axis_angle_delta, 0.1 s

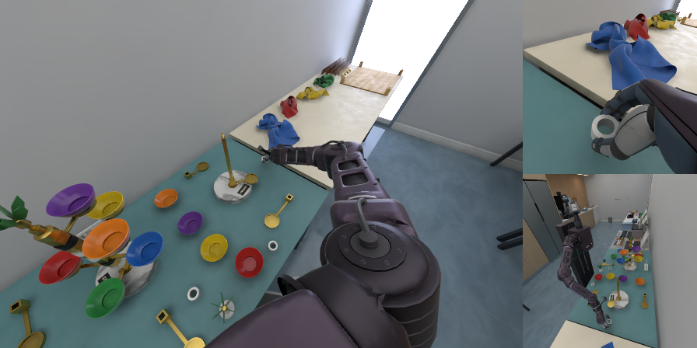R 594 -434 49, 46 26 -85, 50 -87 0, 27, tips 13 19 105, 21 58 105, 5 59 105, -8 35 48, -18 35 43. Base. Head -37 49. Camera 113 -50 652, 52 -39 -76, -60 -80 0

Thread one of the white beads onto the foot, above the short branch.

position: -0.1 0.8 5.7; rotation: 0.04 0.03 1.00 1.5; gripper: 1.2; thumb: 0.2 1.9 -0.5; index: -0.1 -1.0 -0.3; middle: -0.1 -0.9 -0.3; ring: -0.1 0.1 -0.1; little: 0.0 0.1 0.0
base: 0.0 0.0 0.0
